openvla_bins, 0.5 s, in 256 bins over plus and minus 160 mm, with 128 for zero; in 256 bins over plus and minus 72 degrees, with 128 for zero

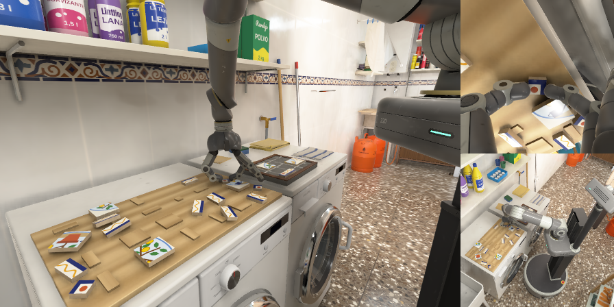R -15 92 805, 4 96 27, 99 -8 15, 19, tips 0 -22 158, 30 114 166, 0 20 160, -30 117 163. Base. Camera 324, -1 -96 -27

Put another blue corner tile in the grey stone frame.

128 116 125 128 128 128 7 128 129 128 128 125 130 128 127 128 128 118 134 128 128 128
